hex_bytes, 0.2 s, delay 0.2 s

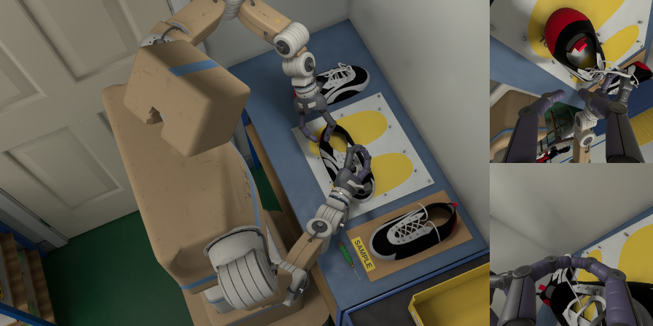R 150 1548 733, 48 0 88, 47 84 -26, 0, tips 0 -7 131, 0 6 132. L 26 1532 769, 21 83 -52, 92 -34 -18, 20, tips 0 18 146, 0 -18 146. Base. Camera 1660, -11 90 41, 99 12 0

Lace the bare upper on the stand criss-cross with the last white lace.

7B48047DF77872A7CFFFF800800800800800800800800800800800800D6F800800800800800800800800800
